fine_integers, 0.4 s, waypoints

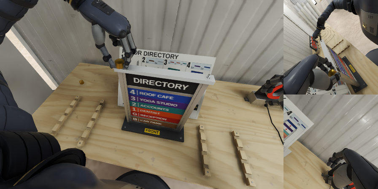R 529 -265 233, 40 -4 -91, 90 20 39, 24, tips 15 27 124, 24 66 125, 7 67 125, -10 40 67, -21 39 59. L 358 204 353, 1 -1 -100, -17 99 -1, 11, tips 35 -40 120, 23 -73 126, 2 -60 123, -9 -34 65, -22 -41 51. Base. Head 23 50. Camera 126 32 543, 59 25 -77, 39 -92 0
52918,-26498,23261,17601,21483,3327,2410,1500,2711,12415,2407,6587,12485,661,6656,12502,-991,3974,6656,-2143,3922,5932,35837,20371,35327,-2684,31211,-125,1122,3486,-4023,12045,2284,-7290,12625,177,-6000,12266,-928,-3369,6533,-2166,-4058,5113,0,0,0,4017,8681

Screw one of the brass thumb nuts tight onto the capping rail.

52596,-26635,23408,17591,21461,3374,2402,1487,2724,12414,2410,6590,12483,659,6659,12500,-1026,3937,6631,-2127,3917,5941,34903,19966,35477,-2448,31295,-105,4084,1718,-2182,12407,2406,-7401,12542,823,-7930,12496,-927,-3824,6332,-2067,-3923,5785,-44,0,1,4013,8682
